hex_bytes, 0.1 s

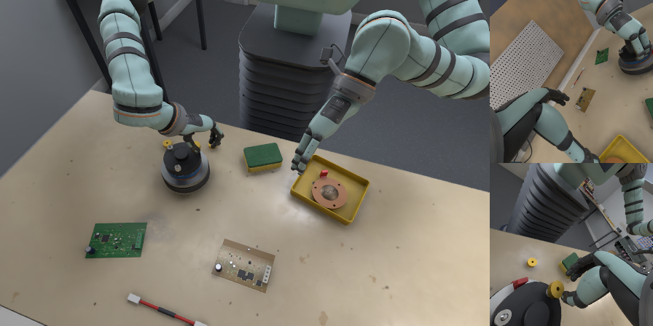R -89 488 388, 0 100 0, 90 0 43, 25, tips 6 24 103, 18 61 106, 3 61 105. L 135 400 309, -1 100 -1, 63 1 77, 81, tips 13 16 100, 18 -95 101, 3 -95 102. Base. Camera 1353, 1 82 57, 100 -2 0

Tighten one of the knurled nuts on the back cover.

8327B17FD8008008009378137F18078008008008008008008037FE800800800800008800800800800800800800800800800800800
